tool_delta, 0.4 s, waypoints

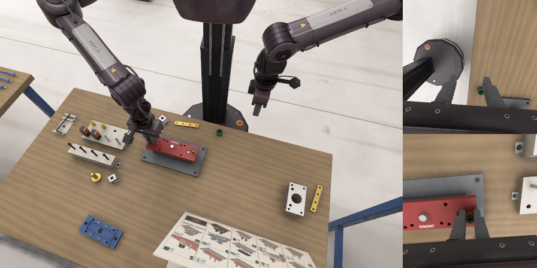R -212 772 418, -1 100 0, -95 -1 30, 13. L 183 684 496, 0 100 0, -31 0 -95, 46. Base. Camera 857, -2 87 49, 100 3 0

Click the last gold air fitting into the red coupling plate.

R500500510500499500487 L500502501500500500500 B500500500
